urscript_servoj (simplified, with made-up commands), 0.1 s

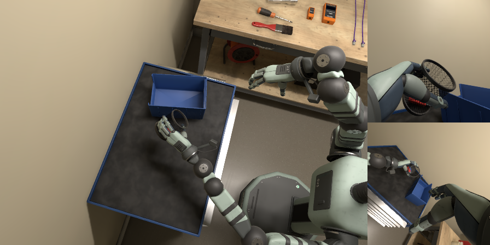R joints 161 -9 1 31 64 -95 -56, 475 -180 373, 0 0 -100, 100 0 0, 81, tips 13 -10 103, 18 89 104, 3 90 105, -11 90 102. L joints 92 12 105 55 6 10 -56, 748 -66 177, 47 -81 -36, -75 -15 -65, 78, tips 13 7 104, 17 -85 105, 3 -82 105, -10 -86 102. Torso joints 623. Camera 625 271 1087, 9 -36 -93, -96 -28 2
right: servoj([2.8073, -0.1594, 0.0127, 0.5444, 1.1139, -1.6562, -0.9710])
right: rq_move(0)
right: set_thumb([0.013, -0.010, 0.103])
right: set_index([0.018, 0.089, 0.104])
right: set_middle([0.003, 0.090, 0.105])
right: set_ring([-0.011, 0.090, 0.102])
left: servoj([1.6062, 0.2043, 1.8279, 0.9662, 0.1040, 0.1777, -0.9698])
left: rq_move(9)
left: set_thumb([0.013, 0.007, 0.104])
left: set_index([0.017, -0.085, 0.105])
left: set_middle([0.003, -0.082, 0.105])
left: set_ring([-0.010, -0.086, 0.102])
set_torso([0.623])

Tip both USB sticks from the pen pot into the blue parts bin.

right: servoj([2.8079, -0.1600, 0.0139, 0.5451, 1.1148, -1.6559, -0.9718])
left: servoj([1.6108, 0.1858, 1.8181, 0.9522, 0.0876, 0.1783, -0.9863])
left: rq_move(57)
left: set_thumb([0.012, -0.017, 0.107])
left: set_index([0.017, -0.074, 0.107])
left: set_middle([0.004, -0.070, 0.104])
left: set_ring([-0.011, -0.082, 0.103])
